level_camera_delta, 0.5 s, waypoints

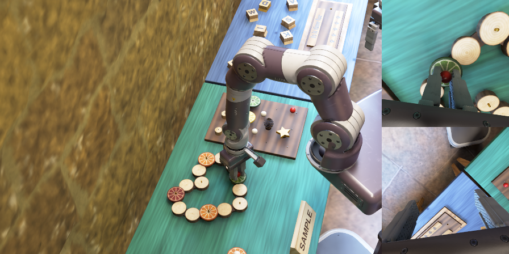R 525 1097 1294, 0 100 0, -83 0 -56, 94. L 53 1333 967, 1 100 0, -81 1 -59, 18. Base. Camera 1376, -5 75 66, 100 7 0

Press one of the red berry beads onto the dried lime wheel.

R500500500500500500500 L500507499500500501482 B500500500
